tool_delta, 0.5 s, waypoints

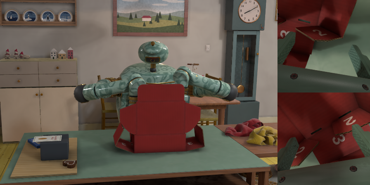R -11 458 1584, -1 100 -5, -18 -5 -98, 96. L 196 432 1692, -8 100 -3, -16 1 99, 96. Base. Camera 545, 0 18 98, 100 -1 0

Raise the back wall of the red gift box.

R500499510504499500500 L500500506499499500480 B500500500
